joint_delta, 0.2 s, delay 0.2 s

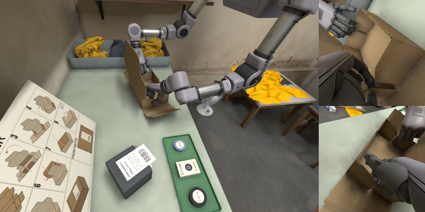R joints 20 11 72 -146 95 85, 480 -194 63, 2 -22 -98, -6 97 -22, 0, tips 64 95 80, 24 79 104, 5 84 111, -14 78 106, -33 69 91. L joints 4 0 82 -141 61 78, 496 85 39, 44 7 -89, -15 99 0, 0, tips 15 -34 108, 21 -50 109, 5 -45 63, -12 -43 56, -28 -41 51. Torso joints 531. Base. Camera 669 618 566, -28 -66 -70, -94 33 7

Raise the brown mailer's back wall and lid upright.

R496495499479496502500t500500500i500505503m500500500r500503501l500500500 L499501501500500500512t500510501i501487501m500501505r500502504l501501504
